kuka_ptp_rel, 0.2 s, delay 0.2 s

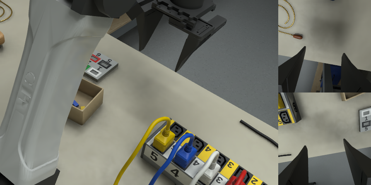R joints 1 27 71 84 90 2, 398 -293 881, -4 0 -100, 3 100 0, 75. L joints 1 26 74 81 90 3, 397 294 874, -3 1 -100, -4 100 1, 75. Camera -19 -496 1236, 62 34 -70, 59 -80 13

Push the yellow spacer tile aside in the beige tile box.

R: PTP_REL {A1 0.46, A2 -0.65, A3 2.01, A4 -0.80, A5 0.00, A6 0.41}
